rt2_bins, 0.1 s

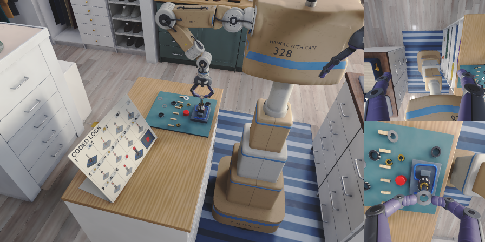R 14 -399 144, 0 0 -100, -8 100 0, 23, tips 0 -21 130, 0 19 131. L 396 82 616, 1 0 -100, 0 -100 0, 126, tips 0 75 146, 0 -74 147. Base. Camera 1119 -258 1062, -69 -16 -70, -22 98 -1

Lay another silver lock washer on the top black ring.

0 128 128 127 128 128 128 213 128 128 128 128 128 128 128 128 128 128 128 128 0 128 128 128 128 128 128 128 128 128
